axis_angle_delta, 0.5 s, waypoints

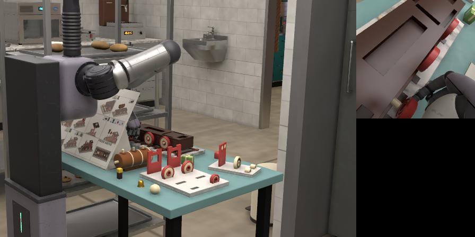R 352 54 49, 17 46 -87, 3 -89 -46, 18, tips 13 18 104, 13 60 105, 5 38 53, -8 36 48. Base. Camera -942 -1682 615, 65 73 -22, 75 -66 2

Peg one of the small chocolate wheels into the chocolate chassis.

position: 0.1 0.2 -0.8; rotation: 0.97 -0.22 -0.03 0.3; gripper: 0.3; thumb: 0.0 1.0 -0.2; index: 0.1 -1.0 -0.2; middle: 0.0 -0.1 0.1; ring: 0.0 -0.1 0.1
base: 0.0 0.0 0.0
